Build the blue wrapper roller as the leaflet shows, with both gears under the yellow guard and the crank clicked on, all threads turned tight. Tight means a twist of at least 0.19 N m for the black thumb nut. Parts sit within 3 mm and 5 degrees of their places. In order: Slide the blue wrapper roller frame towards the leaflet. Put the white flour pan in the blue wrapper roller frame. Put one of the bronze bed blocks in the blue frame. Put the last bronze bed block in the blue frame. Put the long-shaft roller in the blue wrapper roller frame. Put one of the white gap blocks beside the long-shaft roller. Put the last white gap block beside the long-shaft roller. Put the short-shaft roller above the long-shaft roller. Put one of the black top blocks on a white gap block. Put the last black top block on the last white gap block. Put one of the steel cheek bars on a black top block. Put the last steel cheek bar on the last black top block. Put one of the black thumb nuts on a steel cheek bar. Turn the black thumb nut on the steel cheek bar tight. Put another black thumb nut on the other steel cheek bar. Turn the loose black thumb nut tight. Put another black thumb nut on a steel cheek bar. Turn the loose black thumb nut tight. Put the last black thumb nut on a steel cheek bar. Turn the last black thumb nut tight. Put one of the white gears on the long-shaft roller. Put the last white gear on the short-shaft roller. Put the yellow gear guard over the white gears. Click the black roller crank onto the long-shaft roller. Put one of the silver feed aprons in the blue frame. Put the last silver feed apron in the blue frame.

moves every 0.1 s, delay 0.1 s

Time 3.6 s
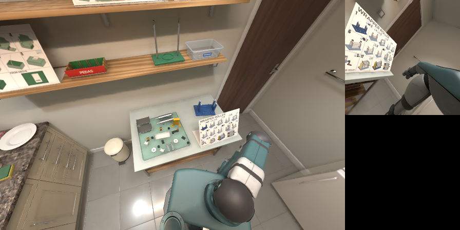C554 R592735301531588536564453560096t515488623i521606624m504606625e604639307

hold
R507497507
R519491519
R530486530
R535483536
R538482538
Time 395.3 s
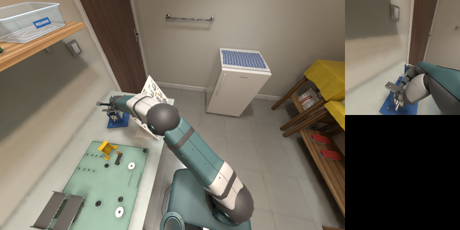C554 R390654369439579488484503599006t516531625i516560626m507545562e490577296

B501500532
R499499498 B500500548
R498499497 B500500561
B500500569
R500500500 B500500573
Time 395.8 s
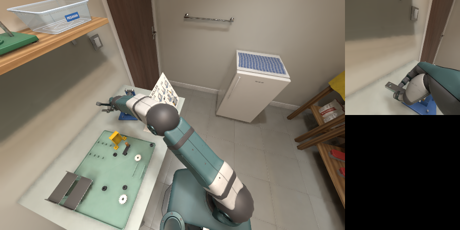C554 R389654368439579488484503599006t516531625i516560626m507545562e491577296

B500500573
B500500569
B500500561
B500500549
R501499500t500511497 B500500534
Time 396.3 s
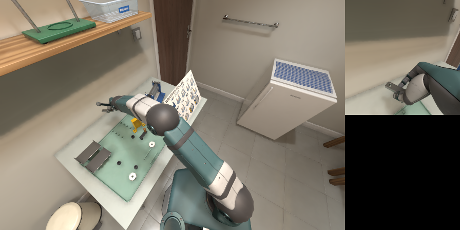C554 R389654368439579488483503599006t516531625i516560626m507545562e491577296

B500500517
R502499501
R502500501
hold
hold
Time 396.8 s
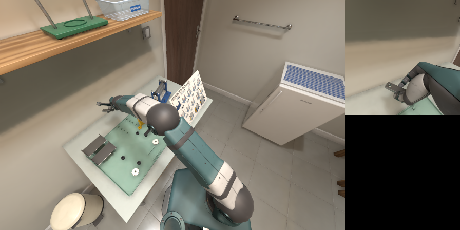C554 R390654368439579488484503599006t515532625i516560626m507545562e490577295

R513501510500502500500
R526502520501504500500
R536502528501506500500
R540502532502506500500
R542503534502507500500
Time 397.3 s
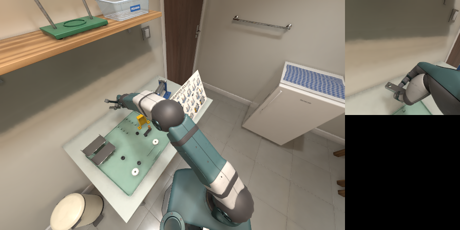C554 R401655377439579492490502599006t515532625i516560626m507545562e494575297

R543503534501507499500
R543503534501507499500
R542503533502507499500
R542503534502507500500
R543503534502507499500
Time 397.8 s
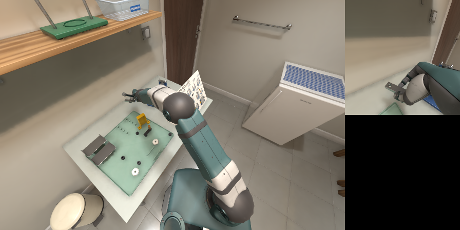C554 R422657395439579502502499600006t515532625i516560626m507545562e502573303

R543503534502507499500
R544504535501507499500
R544504535501507499500
R544503534502507499500
R543503534502507500500
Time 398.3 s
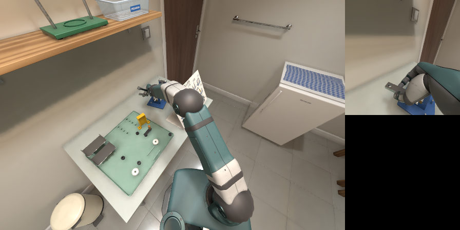C554 R444659413441580512515496599006t515532625i516560626m507545562e510576310

R542503533502507499500
R535505527501505499500
R526505520501504499500
R515504511
hold
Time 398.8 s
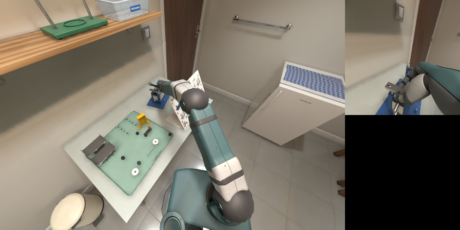C554 R461661427444581519524494597006t515532625i516560626m507545562e516580317

hold
hold
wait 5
R498499499t503511497
hold
hold
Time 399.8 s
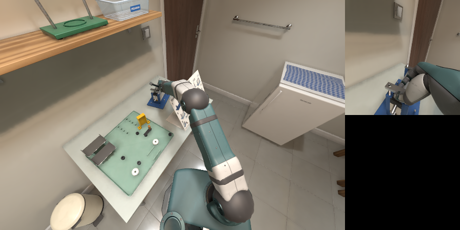C554 R461661427444581519524494597006t515532625i516560626m507545562e517581317

hold
R500503501500501501500
R499507501499501501500
R499508501
R500506501
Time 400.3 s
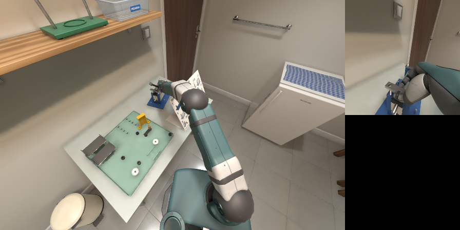C554 R461663428443580519525495597006t516531625i516560626m507545562e516582318

hold
Rt500511497
hold
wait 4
R501499500
R500495500
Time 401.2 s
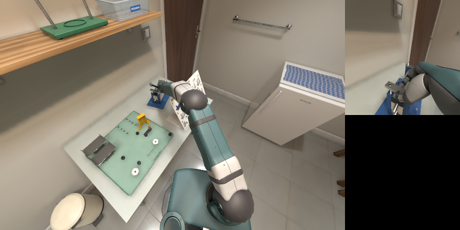C554 R460664428443580519525495597006t517531625i516559626m507545562e516583318

R500495500
hold
hold
hold
hold
hold
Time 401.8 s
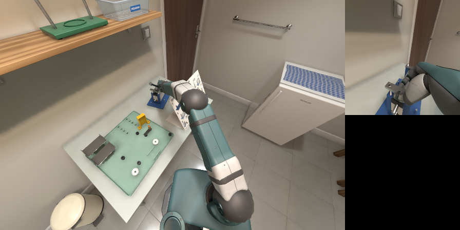C554 R461662428443580519525495597006t516531625i516559626m507545562e516582318

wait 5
R501501499500499499500
R502502499
R502502500
R502501501500501501500
R501500500
R500499499500500500500
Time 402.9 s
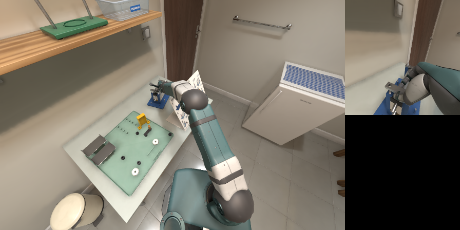C554 R461663428444581519524495597006t516531625i516559626m507545562e516582318

R500499499500499499500
R500500500501498498500
hold
R501500501
hold
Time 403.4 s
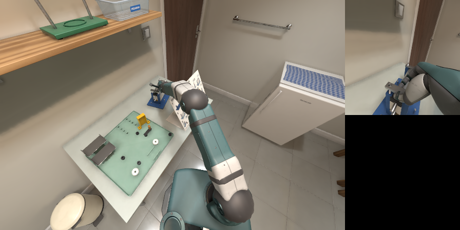C554 R461663428445581518523494597006t516531625i516559626m507545562e516582318

hold
R500500499500501501500
R500500498499501502500
R500500499
hold
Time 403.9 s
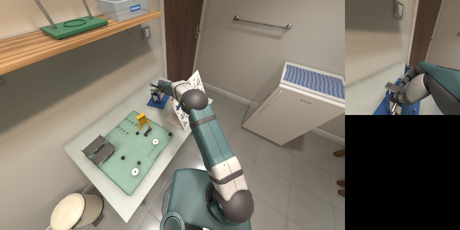C554 R461663427444581519524494597006t515531625i516559626m507545562e516582318

R500500501500500500500
R500500501
R500500501501499499500
R499500500501498498500
hold
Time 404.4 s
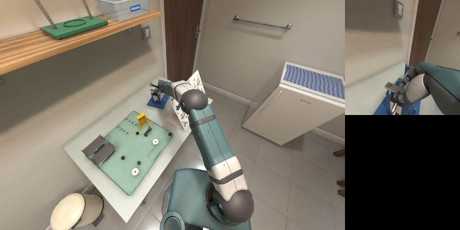C554 R461664428444581519524494597006t515531625i516559626m507545562e516583318

R500500498
hold
R501500499500501501500
R501500501499502502500
R501500501499502502500
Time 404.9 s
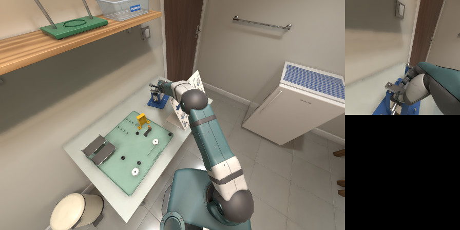C554 R461664427445581518523493597006t515531625i516559626m507545562e516582318

hold
hold
R500500500500499499500
R500500499
R500500500501499499500
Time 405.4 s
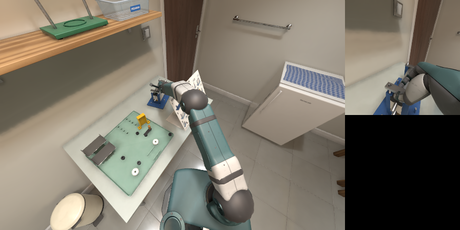C554 R461664428444581518524495597006t515531625i516559626m507545562e516583318

hold
hold
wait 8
R501501500
R501503499499501501500
R500504499
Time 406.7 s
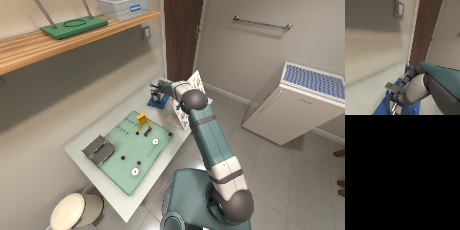C554 R461664428445581519523494597006t515531625i516559626m507545562e516583318

R500504499
R500504500
R500505500
R499505499
R499505499
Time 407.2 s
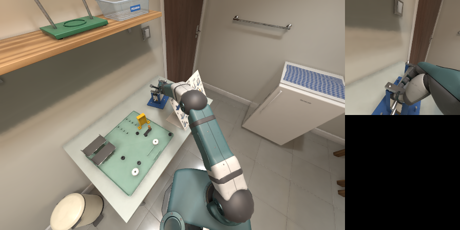C554 R461667427444581518524495597006t515531625i516559626m507545562e516584319

R500503499
Rt502512496i502489496
hold
hold
hold
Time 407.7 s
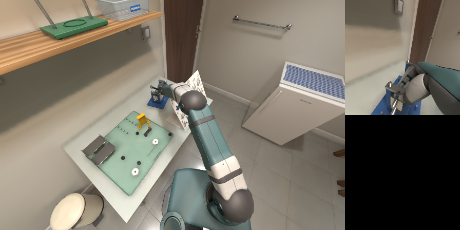C554 R461668427444581518524495597005t515532624i516560626m507545562e516585319

hold
hold
hold
R501500500t501506499i501494499
Rt500501500i500500501
Rt500498500i500502500
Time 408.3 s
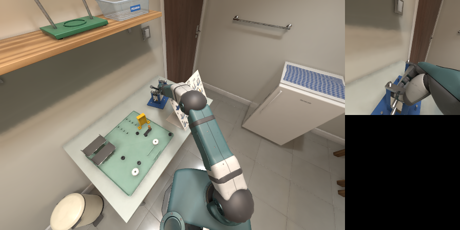C554 R461668427444581518524495597006t515532624i516561626m507545562e516585319

Rt500496500i499503499
Rt500493500i499507499m500500502
Rt500495500i499506499m500499507
Rt500498500i500503500m500499505
Rm499499507
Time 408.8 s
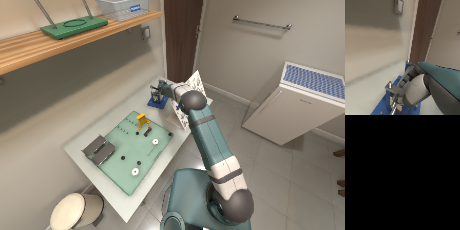C554 R461668427444581518524495597015t515526624i515568625m507544566e516585319

Rm499500505
Rm500500505
Rm500500502
Rm500500502
hold
R499494496500499499500t500495500i500505500
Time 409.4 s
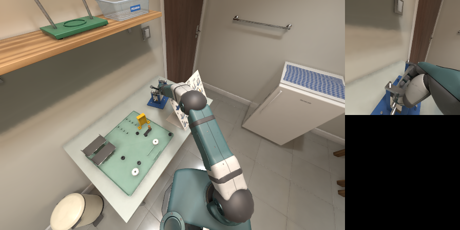C554 R461668427444581518524495597014t515526624i515568626m506543573e516585319

R496485489500497497500m500500501
R490482477500493494500
R484488464500488491500
R480495456500485488500
R479498454500484488500
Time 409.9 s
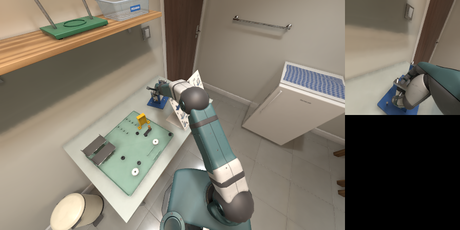C554 R457663416450586512511492599021t515521624i515572626m506543574e515577314

R479498454501484488500
R479498454501484489500
R479498454501484489500
R478499454501483489500
R479499455501483489500
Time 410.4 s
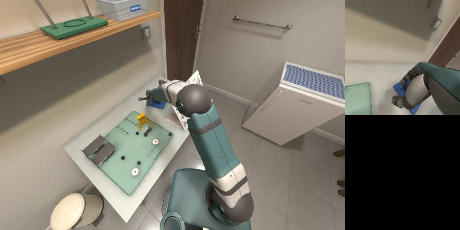C554 R448662392467594503481490598022t515521624i515573626m506543574e512566303

R479498456501483489500
R479498456501483490500
R479499456501483490500
R479499457502483491500
R480498457502483491500
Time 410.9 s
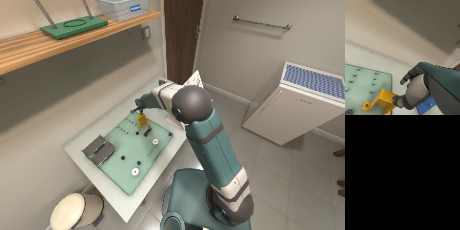C554 R438662369485599498450494587022t515521624i515573626m506543574e509559294

R481502458502483491500
R482510460502483492500
R485520468501486494500
R490530479500492496500
R495535490500496498500
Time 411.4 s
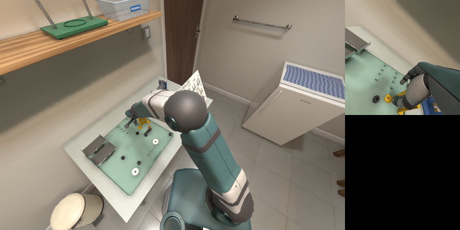C554 R431667351499600500428499570022t515521624i515573626m506543574e504557287

R497536496
R498535498
R499534499
R500533499
R501532499
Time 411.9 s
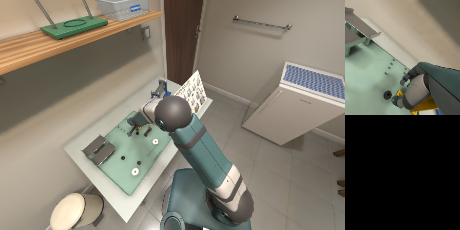C554 R430686349500600500427500568022t515521624i515573626m506543574e497566292

R501524500
R500512500
R500502501
R501499500
hold
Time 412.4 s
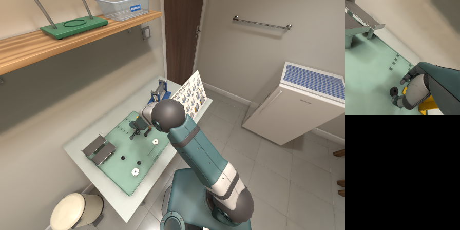C554 R430694349500600500427500568022t515521624i515573626m506543574e494572295

hold
R500500500
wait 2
R500512500
R499522500
R499518500
R500507500
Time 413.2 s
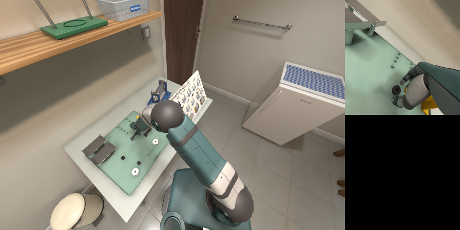C554 R430698349500600500427500568022t515521624i515573626m506543574e492575297

hold
hold
R499500500t500506500i500494500
hold
Rt500506500i500493500
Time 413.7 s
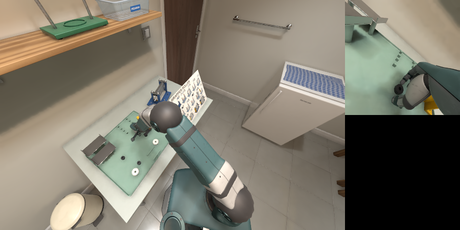C554 R430700349500600500427500568020t515522624i515572626m506543574e492577297

Rt500505500i500493500
Rt500504500i500493500
Rt500504500
R501500500t500503499i500495498
Rt500507498i501491497m500500497
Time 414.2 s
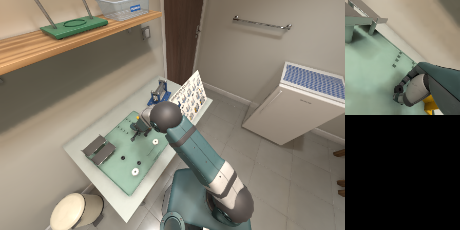C554 R429700349500600500427500568010t515528625i515564627m506543574e492577297

Rt501508498
Rt501510498i501491498m500500497
Rm500500497
Rm500500497
Rt501509498m500500497
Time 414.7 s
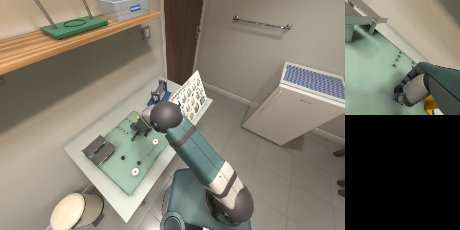C554 R430700349500600500427500568009t515528625i515562626m506544571e492577297

R500497500
R498485499m500500497
R494472498500499500500
R480467493500496500500
R466470488500494500500m500500497
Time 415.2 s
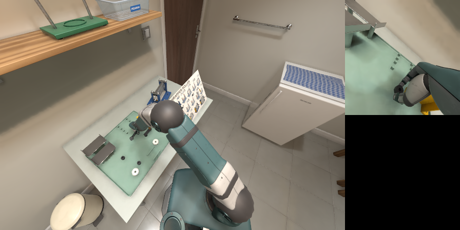C554 R429694349500600500426500568009t515528625i515562626m507544567e493573295

R458473486500493500500
R456473485500493500500
R456473484500493500500m500501498
R456473484500494500500
R456473484500494500500
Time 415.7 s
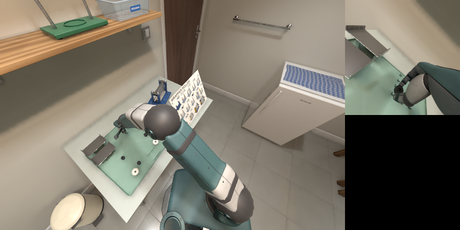C554 R408680342500600500419500558010t515528625i515562626m507544563e489571288

R455473483500494501500
R455474483500494501500
R455474484500495500500
R456474484500495500500
R457474484500495501500
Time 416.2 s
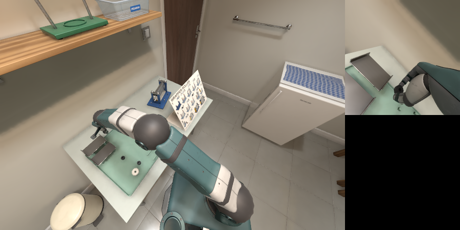C554 R386666334500600500413500549010t515528625i515562626m507545562e482576284

R462477486500495501500
R470482489
R483490493500498500500
R495496498
R500499500
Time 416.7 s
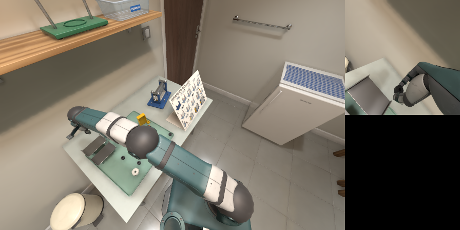C554 R369656328501600500410501543010t515528625i515562626m507545562e475587281

R501499500500500501500
R500500499
hold
hold
B500500491
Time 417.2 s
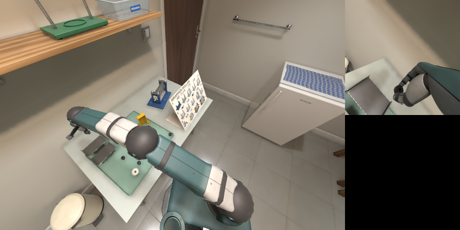C554 R369656328500600500410500543010t515528625i515562626m507545562e475587281

R500499501 B500500476
R501499502 B500500458
R502500502 B500500444
R501500501 B500500434
R501499501 B500500429
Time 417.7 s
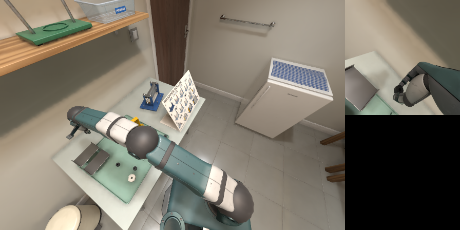C554 R369656328500600500410500543010t515528625i515562626m507545562e475587281

B500500431
B500500437
R500500499500500500500 B500500449
B500500463
R500500499 B500500481
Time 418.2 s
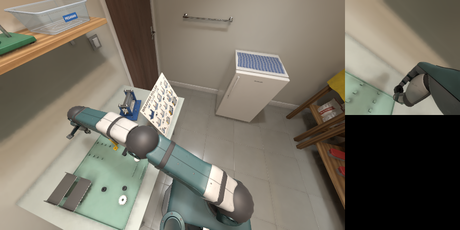C554 R369656328500600500410500543010t515528625i515562626m507545562e475587281

R499499499 B505500493
R499499498 B517500495
B533500490
B547499484
B556499480
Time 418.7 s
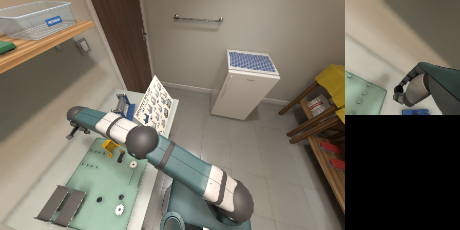C554 R369655328500600500410500543010t515528625i515562626m507545562e475587282

B559499480
B558499481
R501500500 B552499481
B542499485
R500499498 B528500490
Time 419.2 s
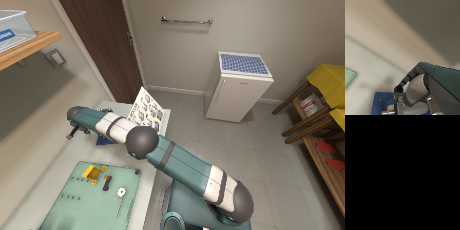C554 R369656328500600500410500543010t515528625i515562626m507545562e475587281

B513500497
hold
hold
hold
hold
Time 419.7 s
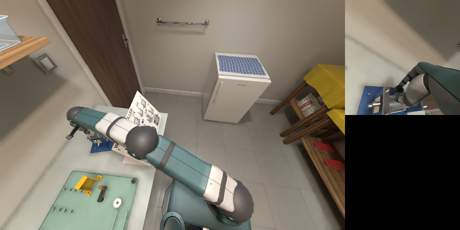C554 R369656328500600500410500543010t515528625i515562626m507545562e475587282

R497509495500499500500
R493518491500498500500
R494515493
R498506497
hold
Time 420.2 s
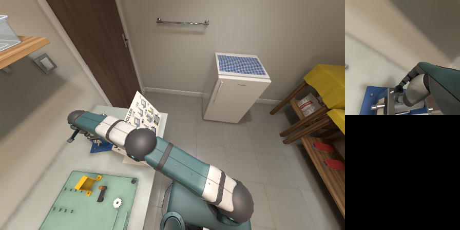C554 R367661326500600500409500542010t515528625i515562626m507545562e474590281

hold
hold
hold
hold
hold
R499501499
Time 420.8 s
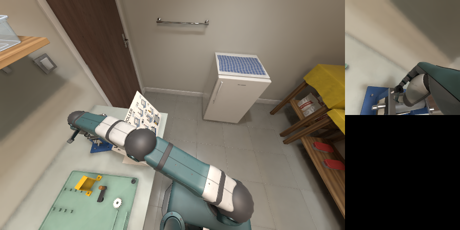C554 R367661325500600500409500542010t515528625i515562626m507545562e473590281

R498503499
R498504499
R499505500
R500505500
R500506500
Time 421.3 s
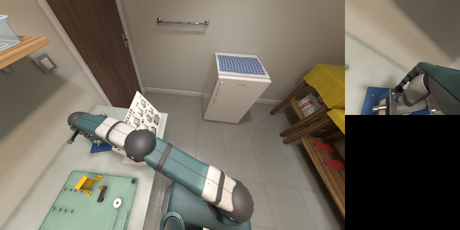C554 R366662325500600500409500542010t515528625i515562626m507545562e473592281

R500506500
R500505500
hold
hold
R500500500
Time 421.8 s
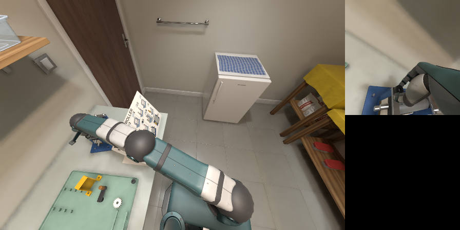C554 R366665325500600500409500542010t515528625i515562626m507545562e472593281

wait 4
Rt501505499i501496499
Rt500501500i500500501
Rt500498500i500502500
Rt500496500i499504500
Rt500492500i499510499m500500502
Rt501493499i500509499m500499507
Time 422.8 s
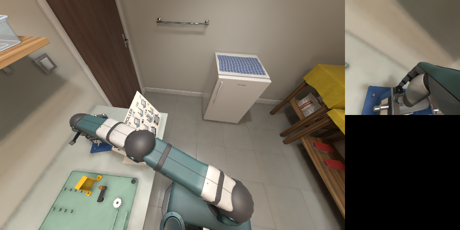C554 R366665325500600500409500542014t515525625i515564626m507545562e472593281

Rt500498499i500505499m500499505
Rm500499508
R506500501t500502500
R515501504500501500500m500500505
R520501505500502500500
